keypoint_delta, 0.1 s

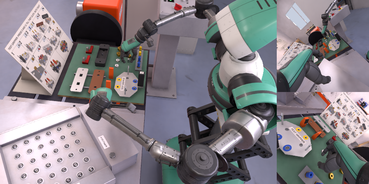R 9 890 1062, 0 100 0, -98 0 -19, 12, tips 15 28 124, 15 66 125, 6 44 74, -10 40 66, -22 39 60. L -67 772 637, -1 98 21, 2 21 -98, 67, tips 15 -6 125, 24 -88 126, 6 -88 125, -10 -40 66, -21 -39 59. Base. Camera 951, 5 73 68, 100 -7 0

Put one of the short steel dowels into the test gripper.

R500500500504500501496500499t500500500i499500500m500500500r500500500l500499500 L500500500500501495500499504t500500500i500500500m500500500r500500500l500500499 B500500500
